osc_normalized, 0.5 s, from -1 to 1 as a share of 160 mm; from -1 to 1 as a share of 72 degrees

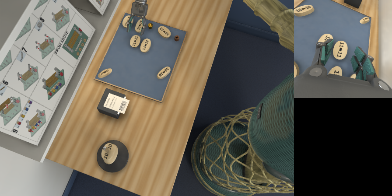R 843 -381 80, -2 71 -71, 100 3 1, 64. Base. Camera 527 401 1369, 10 -31 -95, -95 -30 0

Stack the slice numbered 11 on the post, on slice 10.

[-0.024, 0.003, -0.242, 0.000, 0.000, 0.000, -0.15, 0.000, 0.000, 0.000]
